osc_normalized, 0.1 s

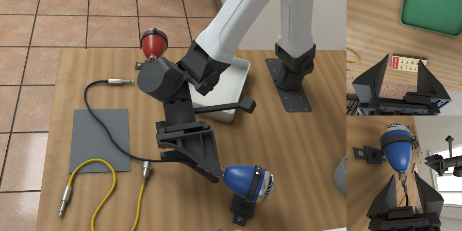R 320 13 78, -9 95 -29, 15 31 94, 48. L 398 294 112, -2 -2 -100, -2 100 -2, 75. Camera 493 394 663, -14 -66 -74, -99 11 9

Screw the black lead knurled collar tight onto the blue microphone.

[-0.004, -0.001, -0.013, 0.045, -0.012, 0.005, 0.01, 0.000, 0.000, 0.000, 0.000, 0.000, 0.000, -1.00]
